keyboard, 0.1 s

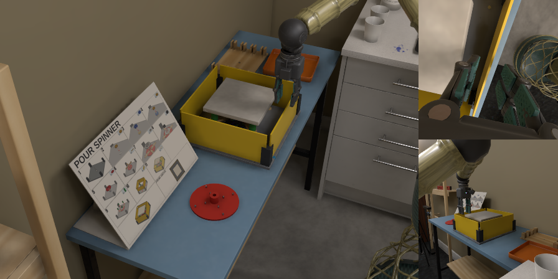R 244 1007 1415, 0 100 0, 91 0 -41, 39. Base. Camera 1173, 0 64 77, 100 1 0

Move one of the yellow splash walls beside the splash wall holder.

> f7 x9
